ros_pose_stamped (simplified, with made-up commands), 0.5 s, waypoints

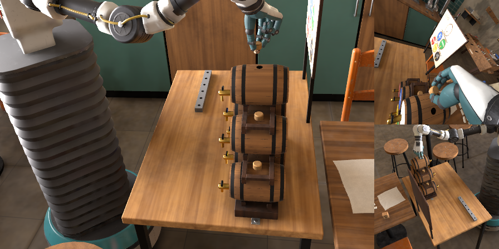R 450 -643 422, -4 4 -100, 95 30 -2, 16, tips 15 30 124, 24 61 125, 6 60 125, -10 42 56, -22 42 51. Base. Camera -152 -1434 918, 34 72 -60, 87 -49 -10
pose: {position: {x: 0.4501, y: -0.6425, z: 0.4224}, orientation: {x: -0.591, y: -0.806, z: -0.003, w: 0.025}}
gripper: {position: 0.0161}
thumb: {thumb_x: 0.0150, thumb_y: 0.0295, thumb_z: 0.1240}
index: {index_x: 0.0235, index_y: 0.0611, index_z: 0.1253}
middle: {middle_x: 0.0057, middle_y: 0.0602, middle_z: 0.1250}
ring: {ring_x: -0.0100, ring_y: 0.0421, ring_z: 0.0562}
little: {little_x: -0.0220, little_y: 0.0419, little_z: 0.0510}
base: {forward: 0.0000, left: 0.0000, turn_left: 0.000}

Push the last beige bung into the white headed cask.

pose: {position: {x: 0.4258, y: -0.6891, z: 0.4274}, orientation: {x: -0.643, y: -0.766, z: -0.011, w: 0.001}}
gripper: {position: 0.0019}
thumb: {thumb_x: 0.0150, thumb_y: 0.0445, thumb_z: 0.1200}
index: {index_x: 0.0220, index_y: 0.0527, index_z: 0.1224}
middle: {middle_x: 0.0055, middle_y: 0.0536, middle_z: 0.1222}
ring: {ring_x: -0.0100, ring_y: 0.0431, ring_z: 0.0552}
little: {little_x: -0.0216, little_y: 0.0419, little_z: 0.0508}
base: {forward: -0.0004, left: -0.0006, turn_left: 0.000}
